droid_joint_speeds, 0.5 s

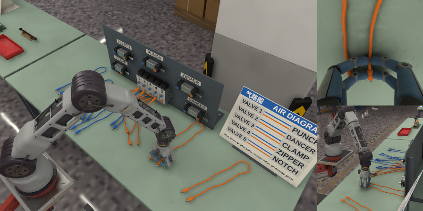R joints 35 45 99 -4 40 56, 736 -336 0, -9 0 -100, 3 -100 0, 1, tips 19 -9 129, 18 8 128, -18 11 130, -18 -11 130. Torso joints 402. Base. Camera 278 -740 1089, 50 45 -74, 65 -76 -2

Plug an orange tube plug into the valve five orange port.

[0.00, -0.13, 0.00, 0.01, 0.13, -0.01, 1.00, 0.000, 0.002, 0.001, 0.000, 0.000, 0.000, 0.000, -0.003, -0.002, 0.000, 0.003, -0.002, 0.000, 0.000, 0.000, 0.000]
